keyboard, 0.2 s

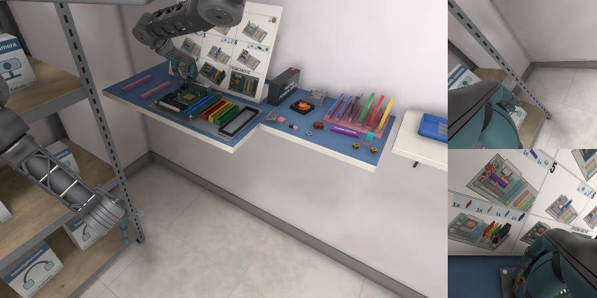R -143 451 934, 0 100 0, 94 0 33, 5, tips 15 37 123, 23 56 125, 5 58 124, -10 41 58. L -308 732 500, 0 100 -1, 34 -1 -94, 96, tips 15 12 123, 21 -106 124, 4 -106 125, -13 -107 122. Camera 1364, 0 64 77, 100 0 0

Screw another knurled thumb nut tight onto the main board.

R> x5 ring 0 1 -1
